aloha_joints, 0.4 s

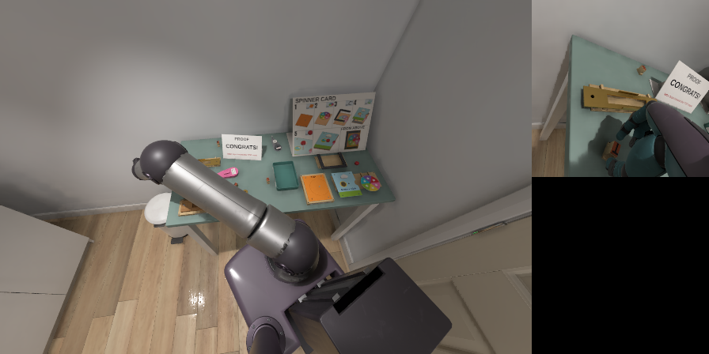R joints -30 68 -5 62 -41 56 114, 654 187 32, 0 -1 -100, 50 -87 0, 15, tips 15 25 124, 15 68 125, 6 43 74, -10 41 66, -22 39 60. Torso joints 721. Base. Head -32 56. Camera 3 118 794, 47 -30 -83, -53 -85 0
[-0.531, 1.189, -0.084, 1.088, -0.707, 0.985, 1.988, 0.16, 0.015, 0.025, 0.124, 0.015, 0.068, 0.125, 0.006, 0.043, 0.074, -0.010, 0.041, 0.066, -0.022, 0.039, 0.060, 0.721, 0.000, 0.000, 0.000, -0.562, 0.976]

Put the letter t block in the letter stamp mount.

[-0.533, 1.203, -0.087, 1.084, -0.708, 0.974, 1.995, 0.15, 0.015, 0.028, 0.124, 0.015, 0.066, 0.125, 0.006, 0.044, 0.074, -0.010, 0.041, 0.065, -0.021, 0.039, 0.060, 0.721, 0.000, 0.000, 0.000, -0.562, 0.976]
